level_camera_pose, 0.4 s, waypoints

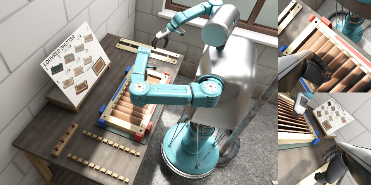R 201 917 1198, 0 100 0, -99 0 -15, 49, tips 15 14 124, 21 79 126, 4 79 125. L 66 963 853, -27 73 -63, -29 -69 -67, 10, tips 15 -34 124, 21 -59 125, 4 -59 125. Base. Camera 1040, 5 76 65, 100 -7 0
R550729549500600500401500485049t500500500i500500500m500500500 L517741463473573437471431433010t500500500i500500500m500500500 B500500500

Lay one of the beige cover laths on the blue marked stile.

R550729549500600500401500485050 L511728457490583445486444418012i500499500m500498500
